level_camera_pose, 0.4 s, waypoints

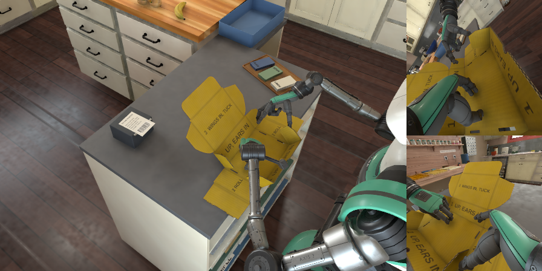R 266 948 868, -19 74 -64, -96 0 28, 96, tips 16 -11 123, 24 106 124, 6 106 125, -10 40 66, -21 39 59. L 162 993 728, -17 98 8, -33 2 -94, 40, tips 15 -19 124, 24 -75 125, 6 -74 125, -10 -40 66, -21 -39 60. Base. Camera 1871, 0 76 65, 100 0 0
R567737467481574436404500528096t500500500i500500500m500500500r500500500l500500500 L541748432483598508467502406040t500500500i500500500m500500500r500500500l500500500 B500500500

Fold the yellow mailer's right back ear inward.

R571731484482579442404500529096i500499500r500500499l499500500 L540752432484599505468500405052t500504500i503485501r500499500l500500499 B500499500
